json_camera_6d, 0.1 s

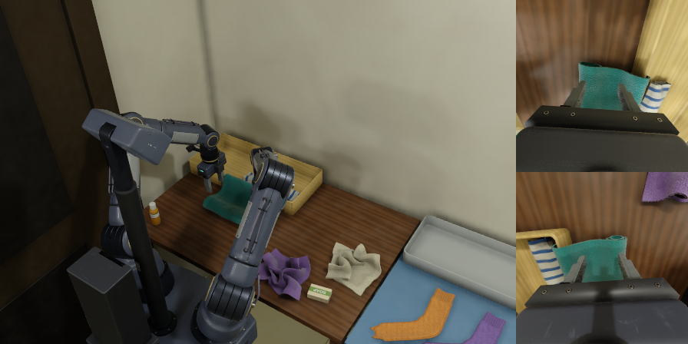R 33 121 1891, 8 75 65, -57 57 -59, 60. L -161 44 2003, 7 76 65, 57 -57 60, 60. Base. Camera 1376, -5 -78 -63
{"right": {"position": [0.033, 0.121, 1.891], "rotation": [0.818, 0.326, -0.473, -0.570, 0.571, -0.591], "gripper": 0.060}, "left": {"position": [-0.161, 0.044, 2.003], "rotation": [-0.819, -0.327, 0.472, 0.569, -0.567, 0.595], "gripper": 0.060}, "base": [0.000, 0.000, 0.000]}

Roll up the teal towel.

{"right": {"position": [0.023, 0.136, 1.886], "rotation": [0.819, 0.326, -0.473, -0.572, 0.540, -0.617], "gripper": 0.060}, "left": {"position": [-0.170, 0.059, 1.997], "rotation": [-0.819, -0.326, 0.472, 0.572, -0.541, 0.617], "gripper": 0.060}, "base": [0.000, 0.000, 0.000]}
